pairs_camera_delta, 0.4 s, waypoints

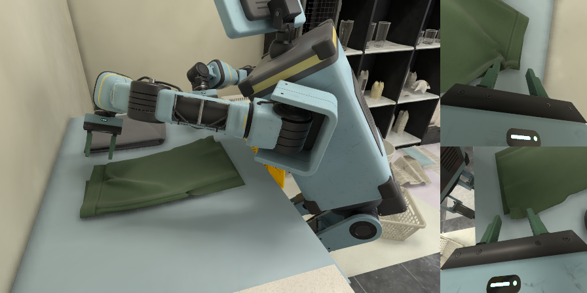R -50 -102 1127, 20 94 -27, -96 14 -23, 55. L -379 25 909, -9 99 -14, -92 -13 -36, 55. Base. Camera 573, 0 -86 -52

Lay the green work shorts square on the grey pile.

R: position x=-17 y=-46 z=-39 rotation rx=+24.8 ry=-3.9 rz=+5.7 | L: position x=+22 y=-50 z=-21 rotation rx=+19.9 ry=+3.7 rz=+5.3 | base forward=+0 left=+0 turn_left=+0.0
